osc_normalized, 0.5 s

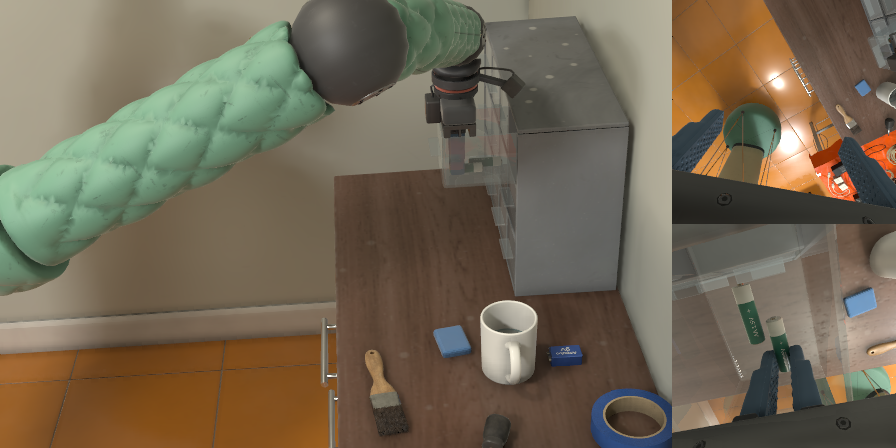R 849 -375 226, 0 0 -100, -71 -70 0, 13. L 730 -132 550, 0 0 -100, 0 -100 0, 110. Camera -275 -1305 1065, 57 62 -54, 70 -71 -7

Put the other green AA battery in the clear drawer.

[0.000, 0.002, -0.006, -0.011, -0.007, 0.000, 0.49, -0.001, -0.003, -0.001, 0.000, 0.000, 0.000, -1.00]
